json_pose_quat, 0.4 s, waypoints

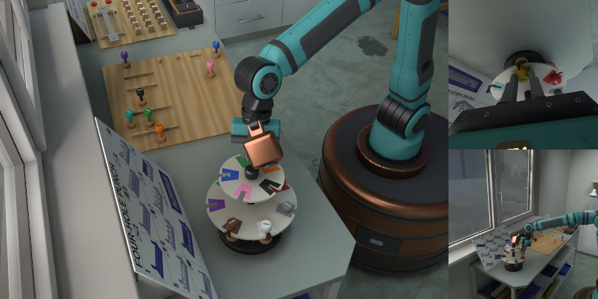R 728 252 122, 14 29 -95, -90 44 0, 24. Camera 1050 970 956, -23 -68 -70, -94 35 -2
{"arm": {"position": [0.728, 0.252, 0.122], "rotation": [0.140, -0.522, 0.837, 0.087], "gripper": 0.024}}

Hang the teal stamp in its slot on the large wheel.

{"arm": {"position": [0.728, 0.250, 0.127], "rotation": [0.141, -0.522, 0.837, 0.088], "gripper": 0.037}}
